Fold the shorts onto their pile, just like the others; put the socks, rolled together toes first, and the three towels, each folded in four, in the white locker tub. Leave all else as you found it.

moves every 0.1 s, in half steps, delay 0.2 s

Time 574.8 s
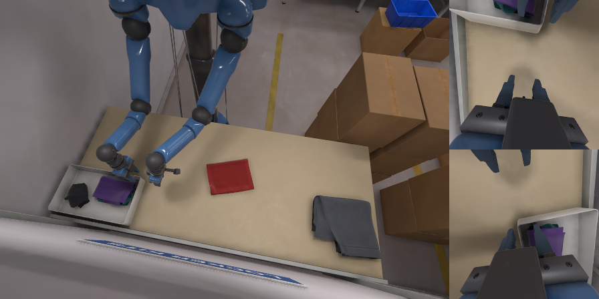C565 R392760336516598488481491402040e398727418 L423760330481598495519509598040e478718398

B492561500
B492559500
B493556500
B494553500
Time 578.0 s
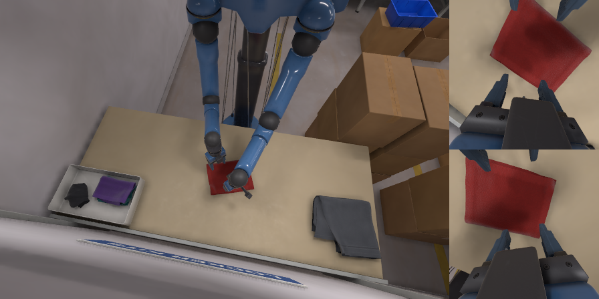C565 R493773356507598484414498449062e484742440 L510774328490598515586501551065e555716389

R533526520502526499500 L503526508500526500500
R532528515499526498504 L505528509500526500504
R530530512500524500500 L503530510500524500500
R525530509500520500500 L500528510500520500500
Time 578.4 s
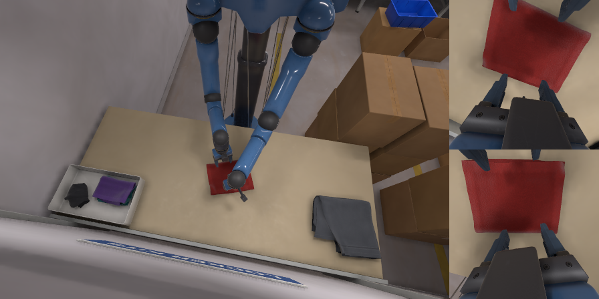C565 R501779361505599484405500469067e486744446 L511779329495598517595500531068e554715389

R514518505500512500500 L501518507500512500500
hold
L500500500
hold
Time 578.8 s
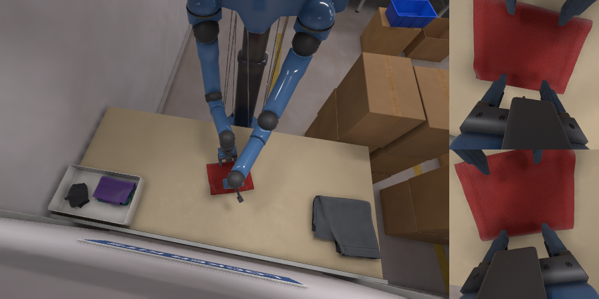C565 R506785363502599483401500484071e487744448 L512784331497598518599500516072e553715389

hold
hold
R502500499
L501500502
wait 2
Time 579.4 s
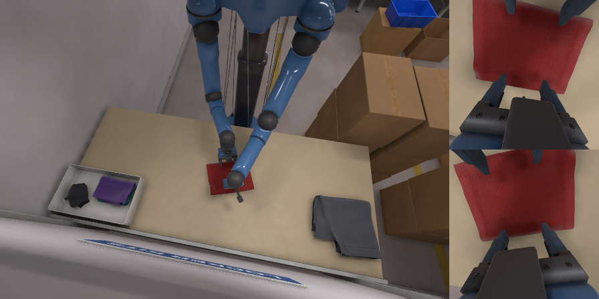C565 R506785362503599483401500484071e487744448 L512785331497598517599500516072e553715389

hold
R500510500 L499510498
R497522500 L498522497
R494530499 L498530497
R497532500 L498530497
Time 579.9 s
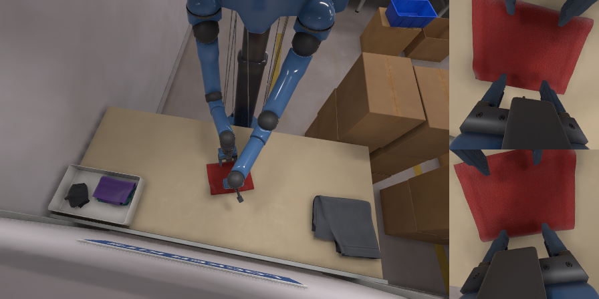C565 R506786362503599483401500484071e487744448 L512786331497598517599500516072e553715389

R498530501 L499528498
R500526503 L500526500
R501514502 L500514500
L500504500
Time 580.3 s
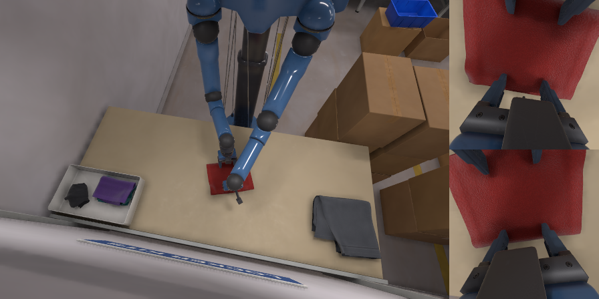C565 R506793362503599483401500484071e486744449 L511792331498598518599500516072e551711386

hold
hold
R500502500
R500504500 L500504500
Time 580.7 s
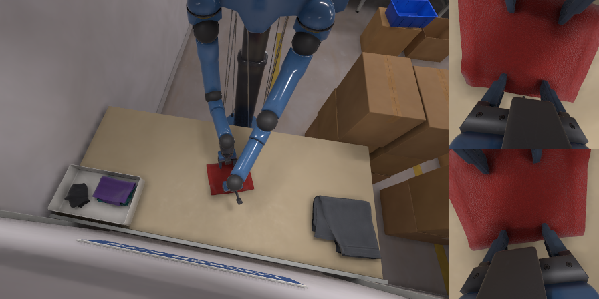C565 R506794362502598483401500484071e486745450 L511794331497598517599500516072e551710385

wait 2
R500504500
L498504501
R500504500
L501506502
